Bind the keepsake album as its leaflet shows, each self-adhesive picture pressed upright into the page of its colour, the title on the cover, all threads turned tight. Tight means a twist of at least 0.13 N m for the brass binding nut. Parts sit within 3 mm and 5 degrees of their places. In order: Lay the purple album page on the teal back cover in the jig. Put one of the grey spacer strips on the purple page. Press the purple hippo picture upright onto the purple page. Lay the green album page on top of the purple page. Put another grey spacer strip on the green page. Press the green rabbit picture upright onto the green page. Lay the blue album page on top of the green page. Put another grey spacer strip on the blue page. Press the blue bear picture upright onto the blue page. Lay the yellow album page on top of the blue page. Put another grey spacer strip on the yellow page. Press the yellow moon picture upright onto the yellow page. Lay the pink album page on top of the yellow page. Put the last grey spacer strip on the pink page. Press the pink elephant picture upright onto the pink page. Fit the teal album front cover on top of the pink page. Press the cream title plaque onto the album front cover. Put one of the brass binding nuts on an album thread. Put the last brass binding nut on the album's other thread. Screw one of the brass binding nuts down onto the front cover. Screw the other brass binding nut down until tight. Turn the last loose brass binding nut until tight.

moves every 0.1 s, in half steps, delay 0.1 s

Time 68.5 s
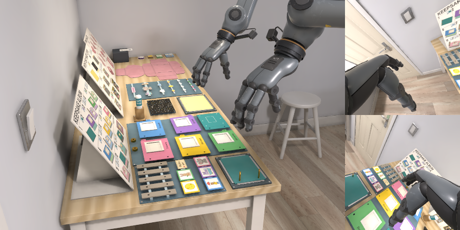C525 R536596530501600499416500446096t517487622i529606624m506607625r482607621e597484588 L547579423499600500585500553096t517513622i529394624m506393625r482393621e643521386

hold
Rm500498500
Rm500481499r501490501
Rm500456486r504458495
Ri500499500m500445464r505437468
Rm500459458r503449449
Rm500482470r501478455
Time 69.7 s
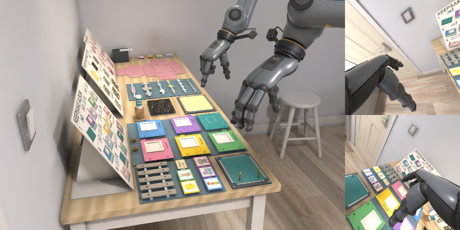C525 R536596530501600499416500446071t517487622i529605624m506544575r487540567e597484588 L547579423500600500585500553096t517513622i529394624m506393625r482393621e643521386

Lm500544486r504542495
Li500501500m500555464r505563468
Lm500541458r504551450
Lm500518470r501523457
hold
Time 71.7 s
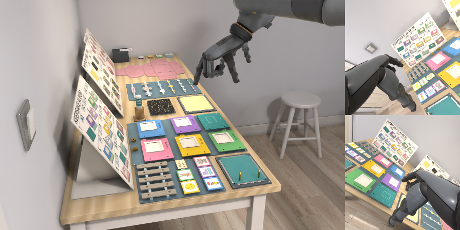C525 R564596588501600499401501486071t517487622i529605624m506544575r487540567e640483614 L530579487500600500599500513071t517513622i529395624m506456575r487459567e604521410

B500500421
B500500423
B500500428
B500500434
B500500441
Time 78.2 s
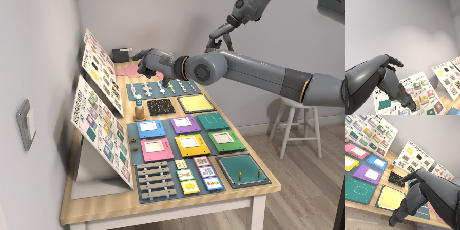C525 R549596615500600499400500505071t517487622i529605624m506544575r487540567e632484627 L482575488457566562580560491071t517513622i529395624m506456575r487459567e604568423

L513524447449522480500e475476465
L520516449450528484500e475474465
L529506453456534486500e476474467
L535498457459538488500e478474468
L537492461464538490500e479474470
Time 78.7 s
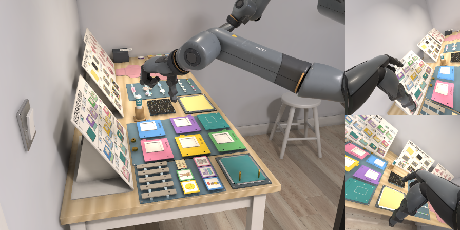C525 R549596615500600499400500505071t517487622i529605624m506544575r487540567e632484627 L489581472483594531578532446071t517513622i529395624m506456575r487459567e597561412

L537490462469538490500e481474474
L537486465472538491500e483476477
L536484468477536493500e484478481
L533482471480534494500e487480482
L530482475482530495500e489480485
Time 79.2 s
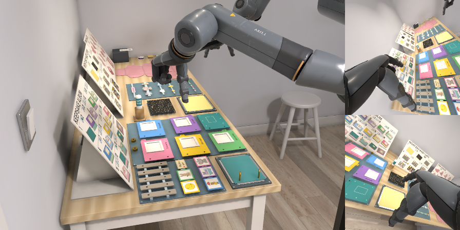C525 R549596615500600499400500505071t517487622i529605624m506544575r487540567e632484627 L500577463496599510555511417071t517513622i529395624m506456575r487459567e594555406

L526484476487526495500e490484487
L522486481489522496500e490486489
L517488485492518497500e492490493
L513492490495514498500
L508496494495508498500
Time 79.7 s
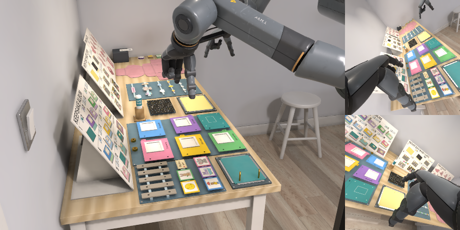C525 R549596615500600499400500505071t517487622i529605624m506544575r487540567e632484627 L506574458499600501538501408071t517513622i529395624m506456575r487459567e592552404

L503498496497504499500
hold
L500500500
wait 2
R500504500 L500504500
R500512500e500514500 L500512500e501514502
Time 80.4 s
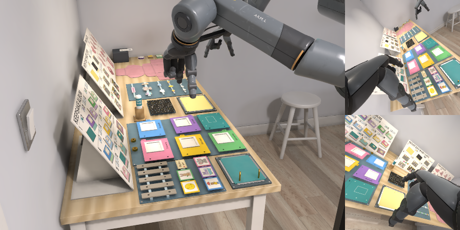C525 R549596615500600499400500505071t517487622i529605624m506544575r487540567e633484627 L506574457500600500536500407071t517513622i529395624m506456575r487459567e592552403

R500522500e497520499 L500522500e501526502
R500534500e497532499 L500532500e500536500
R497542499e503546501 L500542500e500540500
R500552500e509558505 L500550500e503544501
R498550501e509560505 L500552500e503542501
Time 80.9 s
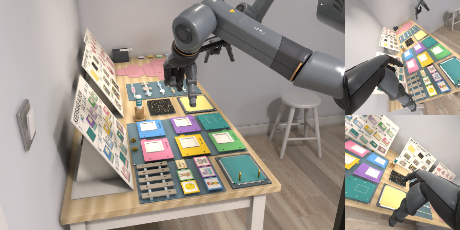C525 R549603615501600499400501505071t517487622i529605624m506544575r487540567e633491627 L506581457500600500536500407071t517513622i529395624m506456575r487459567e592559404

R500546500e504550503 L500546500e502542499
R502542499e500542500 L500540500e500542500
R499540498e500540500 L500540500e500542500
R499542498e500542500 L500542500e500542500
R500540500e497538499 L502540499e500542500
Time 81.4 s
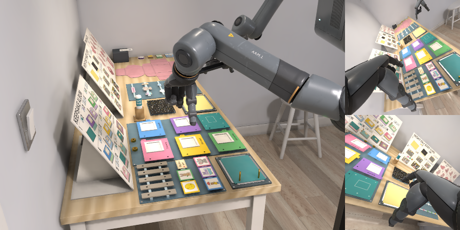C525 R549616615500600499400500505071t517487622i529605624m506544575r487540567e634505628 L506594457500600500536500407071t517513622i529395624m506456575r487459567e592570404

R500540500e500538500 L500540500e500542500
R500542500e500542500 L500542500e500542500
R500542500e500544500 L500542500e500542500
R500538500e500538500 L500538500e500540500
R500540500e500540500 L500538500e500540500
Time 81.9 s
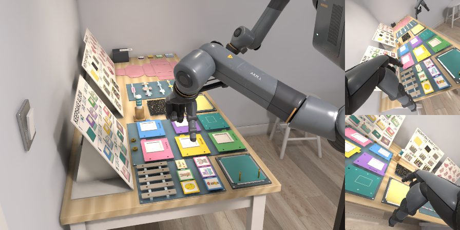C525 R548627615500600499400500505071t517487622i529605624m506544575r487540567e634516628 L506605457500600500536500407071t517513622i529395624m506456575r487459567e592582404

R500538500e500540500 L500540500e500540500
R500538500e500538500 L500540500e500540500
R500540500e500538500 L500538500e500540500
R500540500e500542500 L502540499e500540500
R500540500e500540500 L500540500e500540500
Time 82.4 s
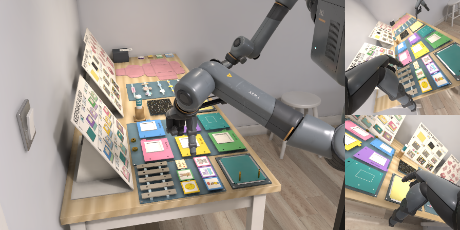C525 R549638615500600499400500505071t517487622i529605624m506544575r487540567e634527628 L506616457500600500536500407071t517513622i529395624m506456575r487459567e592593404

R500538500e497536499 L500538500e499540498
R500532500e494528496 L500532500e497540499
R500524500e490516494 L500524500e497532499
R502514499e494508496 L500512500e497518499
R500502500
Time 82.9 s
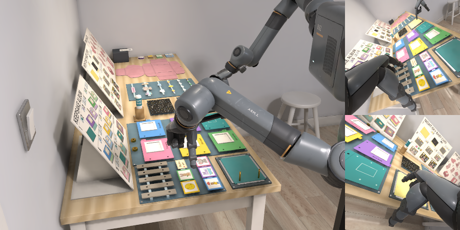C525 R549647615500600499400500505071t517487622i529605624m506544575r487540567e633536627 L506625457500600500536500407071t517513622i529395624m506456575r487459567e592603404

hold
hold
hold
hold
Rt500505502i499490502 Lt500495502i499510502
Rt500511502i498484500 Lt500489502i499516500
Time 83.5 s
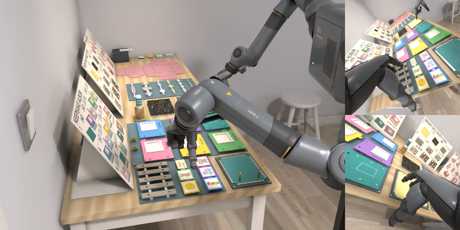C525 R549648615500600499400500505071t517487622i529605624m506544575r487540567e632536627 L506626457500600500536500407071t517513622i529395624m506456575r487459567e591604404

Ri499485498 Li499515498
Rt500511500i499489492 Lt500489500i499511492
Rt500510495i499489485 Lt500490495i499511485
Rt500510491i499489488 Lt500490491i499511488
Rt500512485i499490493 Lt500488485i499510493
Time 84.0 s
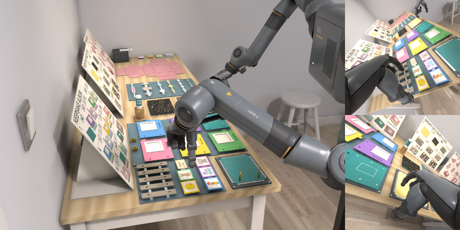C525 R549648615500600499400500505043t517503623i527582616m506544575r487540567e632536627 L506626457500600500536500407043t517497623i527418616m506456575r487459567e591604404

Rt500511488i499490498 Lt500489488i499510498
Rt500510492i499489499 Lt500490492i499506499
Rt500510498i499489500 Lt500491498i500505500
Rt500511499i499495500 Lt500495499i500503500
Rt500509500i500496500
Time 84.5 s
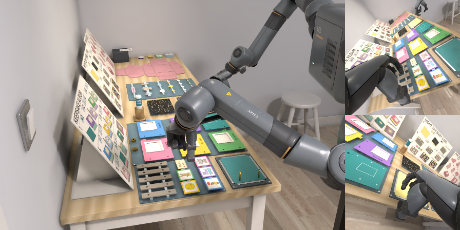C525 R549648615500600499400500505018t517520608i526565609m506544575r487540567e632536627 L506626457500600500536500407020t517480608i526431609m506456575r487459567e591604404

Rt500507500 Lt500498500
Rt500499500i500497499 Lt500498500
Rt501503497i499491495m500500498r500500498 Lt500497500
Rt500501500i500500501m500500499r500501500 Lt500500499i500502499
Rt500503500i500503501m500500501 Lt500497499i499505498m500500497r500500498
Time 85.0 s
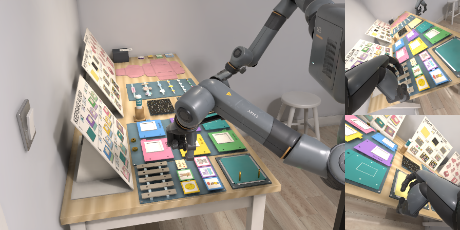C525 R549648615500600499400500505006t517529607i525558607m506544575r487540567e632536627 L506626457500600500536500407014t517475608i526433609m506456575r487459567e591604404

Rt500503499i500499500m500499500r500500499 Lt500499500i500501500m500500499r500501500
Rt500501500i500502500m500500501r500499500 Lt500497500i500502500m500500499r500500499
Lt500500501i500497501m500500502r500500501
Rr500500501
R497498495i500501501 Lm500500501
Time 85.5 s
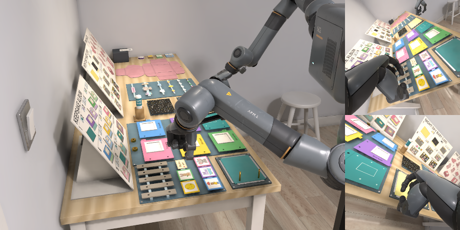C525 R549648615500600499400500505003t518532607i525560608m506544575r487540566e632536627 L506626457500600500536500407010t518473607i526436608m506456574r487460566e591604404

R497490493
R500484500
R497486499
R489492490e505506502
R483500479500498500500
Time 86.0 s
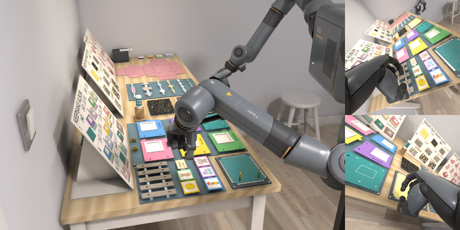C525 R548645614500600499400500505004t517532607i525561609m506544575r487540567e630532626 L506626457500600500536500407012t517473608i526434609m506456575r487460567e591604404

R481500478501498502500
R478502473 L497502499
R469502464 L486508498
R467502458501498502500 L471520496
R466502456 L458532496
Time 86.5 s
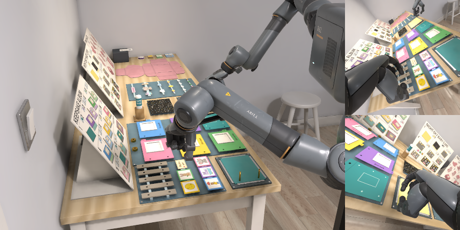C525 R541645606500600499400500504004t517532607i525561609m506544575r487540567e633545629 L504627457500600500536500407012t517473608i526434609m506456575r487460567e590603405

R464502457501498502500 L454546495
R464500457 L451560494
R466500456501498502500 L451570494
R466500456 L451572494
R465498459501498502500 L451566494
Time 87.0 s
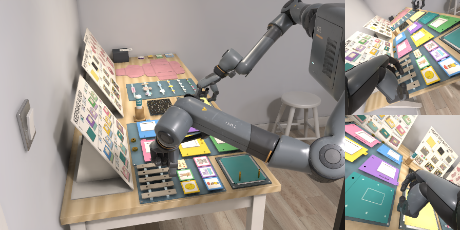C525 R532646595499600499400499502004t517532607i525561609m506544575r487540567e630557630 L492640456501600500536500407012t517473608i526434609m506456575r487460567e583603410

R465500459 L451554494
R465506459500498500500 L456540496
R466514456501496502500 L468526498
R467524458 L484514499
R467534458 L495504498
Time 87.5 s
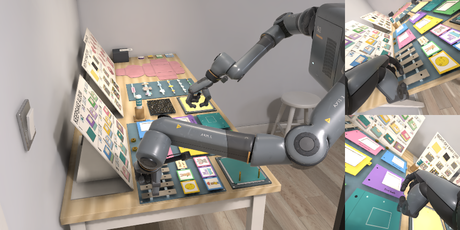C525 R523647584498600500400498499004t517532607i525561609m506544575r487540567e623571628 L480653455501600500536500407012t517473608i526434609m506456575r487460567e574600419

R470536461499498503500 L499500498500498500500
R477528469
R484516481
R494506492
R499502498500500500500
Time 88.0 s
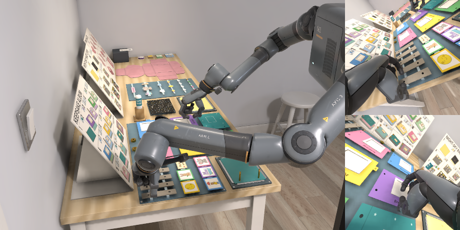C525 R515655574496600500400496498004t517532607i525561609m506544575r487540567e616584622 L480654454500600500537500407012t517473608i526434609m506456575r487460567e573599420

hold
hold
hold
R498504501500498500500 L499504503
R496510500 L499510503
R496514500500498500500 L499516503
